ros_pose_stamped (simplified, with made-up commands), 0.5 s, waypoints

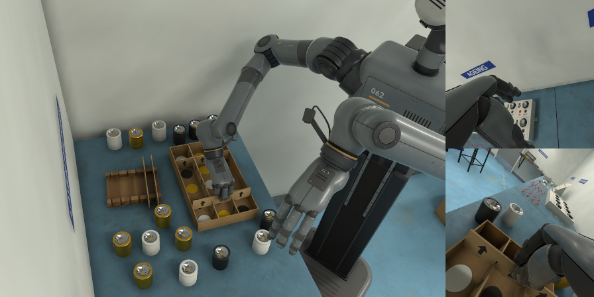R 362 -350 75, 5 7 -100, 49 87 8, 0, tips 17 40 123, 24 55 125, 6 55 124, -14 43 56. L 619 -20 535, 0 0 -100, -100 0 0, 96, tips 17 13 122, 29 -106 123, 6 -107 125, -18 -107 121. Base. Camera 1102 118 1186, -58 -39 -71, -63 77 9
right_pose: {position: {x: 0.3617, y: -0.3497, z: 0.0750}, orientation: {x: 0.254, y: 0.966, z: 0.040, w: 0.014}}
right_gripper: {position: 0.0000}
right_thumb: {thumb_x: 0.0168, thumb_y: 0.0402, thumb_z: 0.1232}
right_index: {index_x: 0.0242, index_y: 0.0548, index_z: 0.1245}
right_middle: {middle_x: 0.0056, middle_y: 0.0545, middle_z: 0.1240}
right_ring: {ring_x: -0.0135, ring_y: 0.0425, ring_z: 0.0561}
left_pose: {position: {x: 0.6189, y: -0.0197, z: 0.5349}, orientation: {x: -0.707, y: 0.707, z: 0.000, w: 0.000}}
left_gripper: {position: 0.0960}
left_thumb: {thumb_x: 0.0169, thumb_y: 0.0126, thumb_z: 0.1220}
left_index: {index_x: 0.0291, index_y: -0.1060, index_z: 0.1235}
left_middle: {middle_x: 0.0056, middle_y: -0.1069, middle_z: 0.1246}
left_ring: {ring_x: -0.0180, ring_y: -0.1070, ring_z: 0.1210}
base: {forward: 0.0000, left: 0.0000, turn_left: 0.000}

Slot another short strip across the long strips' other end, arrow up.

right_pose: {position: {x: 0.3616, y: -0.3488, z: 0.0467}, orientation: {x: 0.254, y: 0.966, z: 0.040, w: 0.015}}
right_thumb: {thumb_x: 0.0198, thumb_y: 0.0543, thumb_z: 0.1182}
right_index: {index_x: 0.0232, index_y: 0.0468, index_z: 0.1215}
right_middle: {middle_x: 0.0056, middle_y: 0.0480, middle_z: 0.1212}
right_ring: {ring_x: -0.0134, ring_y: 0.0426, ring_z: 0.0560}
left_pose: {position: {x: 0.6190, y: -0.0197, z: 0.5348}, orientation: {x: -0.707, y: 0.707, z: 0.000, w: 0.000}}
